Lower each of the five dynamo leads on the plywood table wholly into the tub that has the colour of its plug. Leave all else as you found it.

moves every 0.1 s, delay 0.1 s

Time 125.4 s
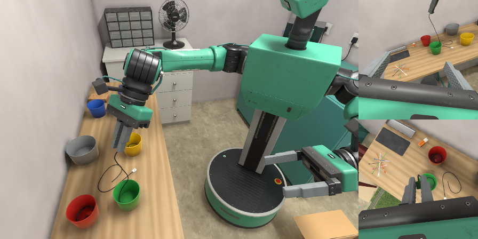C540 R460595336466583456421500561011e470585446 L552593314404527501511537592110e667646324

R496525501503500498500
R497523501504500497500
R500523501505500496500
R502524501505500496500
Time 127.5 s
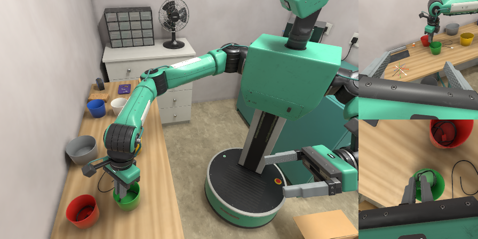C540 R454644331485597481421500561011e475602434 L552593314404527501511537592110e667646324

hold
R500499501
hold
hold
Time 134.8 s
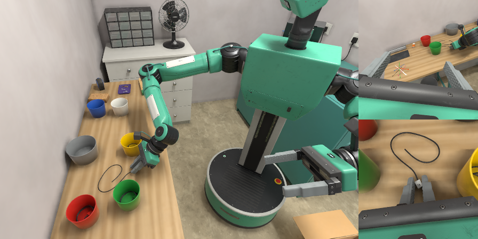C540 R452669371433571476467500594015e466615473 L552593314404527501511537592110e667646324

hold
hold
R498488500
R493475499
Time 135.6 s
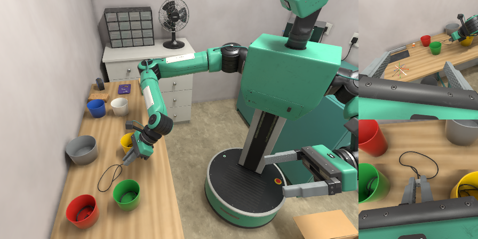C540 R446652370434570473462500593011e465610476 L552593314404527501511537592110e667646324

R477451496500493501500
R476452496500493501500
R476451496499494502500
R477450497499494502500
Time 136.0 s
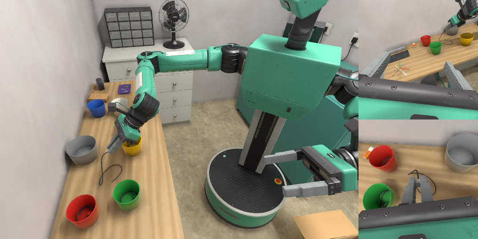C540 R436632368436569466453500588011e464602479 L552593314404527501511537592110e667646324

R481450497499493502500
R484450497499493501500e499483499
R488448498499493501500e500481498 Le500500501
R491447499499493502500
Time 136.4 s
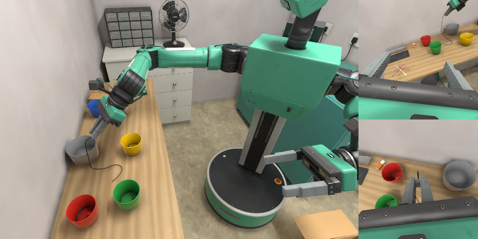C540 R427611367439567459445500583011e464595480 L552592314404527501511537592110e667646324

R496450499499493502500
R500453499499493501500
R502460500499496501500
R502467501
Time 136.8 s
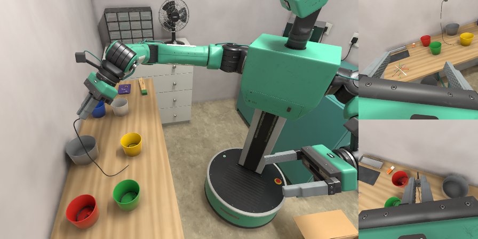C540 R426591366442566452437500577011e464589480 L552593314404527501511537592110e667646324

R501475501499500502500
R501480500
R502481500
R502476500
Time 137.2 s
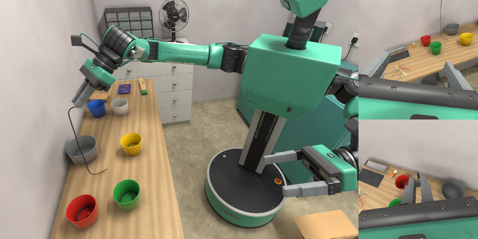C540 R426581367441564451436500577011e464585478 L552593314404527501511537592110e667646324

R501463501e503482490
R501451501e504478484
R502446501e505477480
R502449500e506477479
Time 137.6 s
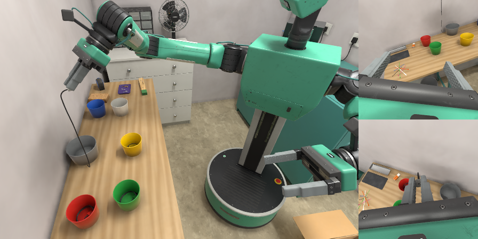C540 R426565367441564451436500577011e465579474 L552592315404527501511537592110e667646324

R502460500e506481484
R502472500e505485489
R501487501
hold
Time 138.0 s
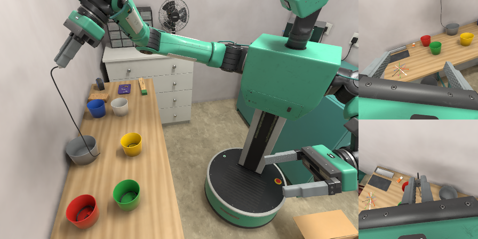C540 R426550366441564451436500577011e467570468 L552593314404527501511537592110e667646324

R501499501
hold
hold
hold
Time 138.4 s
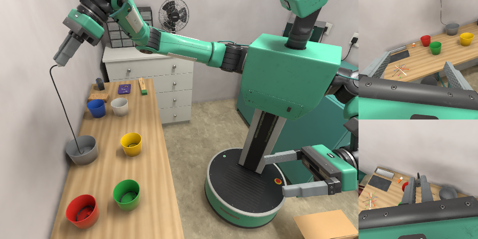C540 R426550367441564451436500577011e468570468 L552593314404527501511537592110e667646324

hold
hold
hold
hold
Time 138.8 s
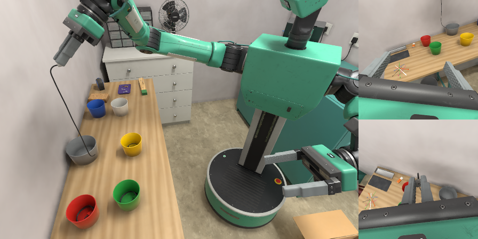C540 R426550367441564451436500577011e468570468 L552593314404527501511537592110e667646324

hold
hold
hold
hold
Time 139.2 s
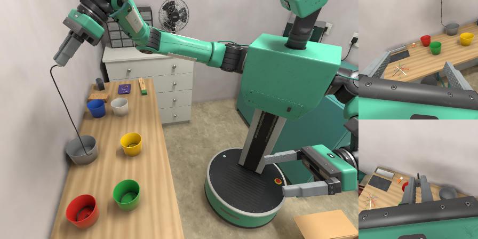C540 R426550367441564451436500577011e468570468 L552593314404527501511537592110e667646324

hold
hold
R501499505501501499500
R501499510502502497500
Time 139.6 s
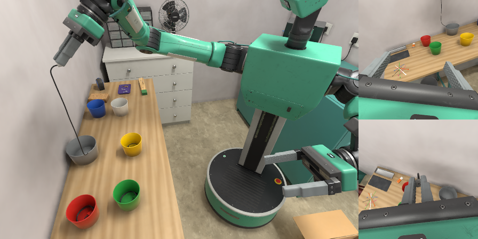C540 R426550367441564451436500577011e468570468 L552593314404527501511537592110e667646324

R500498515503503496500
R500498519503504496500
R501499524502505497500
R501499528501505498500
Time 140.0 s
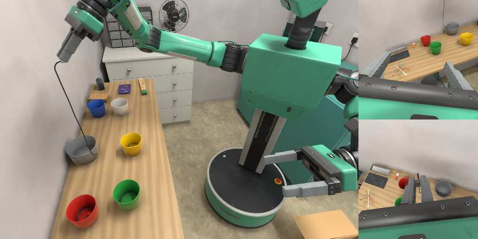C540 R425550372442569456439500580011e468569469 L552593314404527501511537592110e667646324

R500499534501506499500
R500499539501507500500
R500499544500508500500
R500499548500509500500
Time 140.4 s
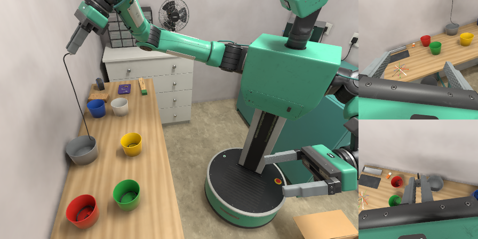C540 R425550388439570463448500585011e467570478 L552593314404527501512537592110e667646324

R500499549500510499500
R500499549500510499500
R500499549501509500500
R499499549501509500500
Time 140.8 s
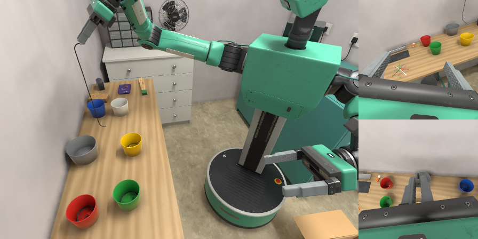C540 R424550409435570471460501592011e467574491 L552593314404527501512537592110e667646324

R499499549500509500500
R500499549500510500500
R500499550500510500500
R500499548500509500500
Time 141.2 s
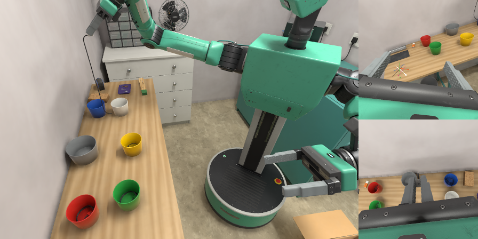C540 R423551430432570480473500596011e468577504 L552593315404527501512537592110e667646324

R500499545500508500500
R500499540501508500500
R500499535501507500500
R500499530500506500500e506502516
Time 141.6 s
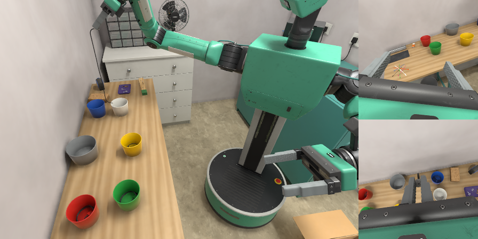C540 R423551446430570488483500599011e471581514 L552593315404527501512537592110e667646324

R500499526500505500500e507501517
R501500522500504499500e506501514
R501508521500504498500e506504514
R501519520501503496500
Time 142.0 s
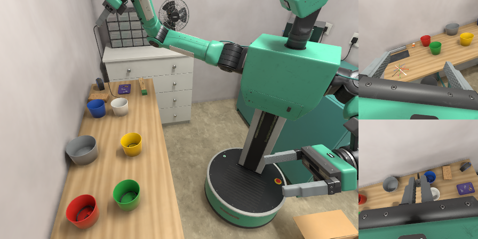C540 R422552458430571494491501600011e473582521 L552593315404527501512537592110e667646324

R499532518501501495500
R497540515500500495500
R496538516500500495500
R497531517500500494500
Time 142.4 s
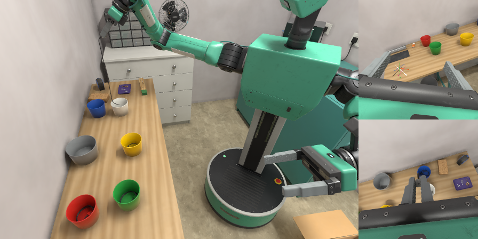C540 R421564465434575496493500600011e477589529 L552593314404527501512537592110e667646324

R500530514500500494500
R504532511501500494500
R506534511501500494500
R505535512500500493500
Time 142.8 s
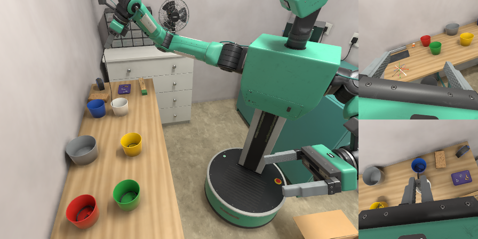C540 R420580471442581497494500600011e481595537 L552593314404527501512537592110e667646324

R501535514500500493500e512515514
R494534515500500494500
R488534511500500494500
R486535505501500494500
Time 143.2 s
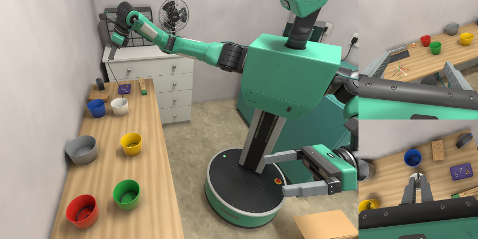C540 R419595477450586496494500600011e486601543 L552593315404527501512537592110e667646324

R487534498501500494500
R492533492500500494500
R503532489500500494500
R514532490500500495500
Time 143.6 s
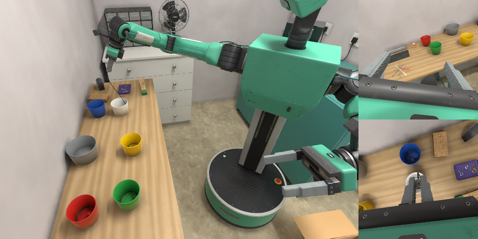C540 R414611475458591497494500600011e487601544 L552593314404527501511537592110e667646324

R520533496500499495500e506507506
R520532504500499495500
R515531511500500495500
R509531516500500495500
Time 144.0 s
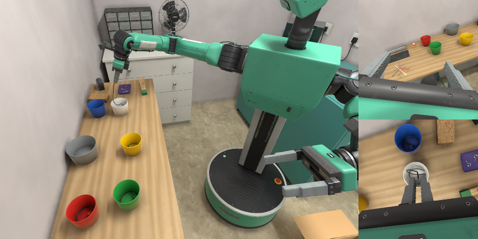C540 R420623474464593497493500600011e490603547 L552593314404527501512537592110e667646324

R497531516500500495500
R486531512500500495500
R480531500501500495500
R480529489501500495500
